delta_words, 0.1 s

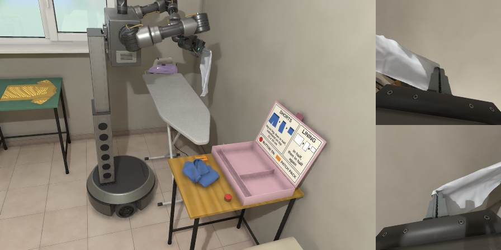R 193 555 1866, 81 33 49, -32 94 -11, 2. L 161 555 1962, 94 33 9, 32 -94 11, 2. Base. Camera 1049, 5 53 85, 100 -9 0

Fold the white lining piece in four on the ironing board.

R left 1 tipaway 0 close 1 L left 1 up 1 tipaway 0 close 2 B500500429
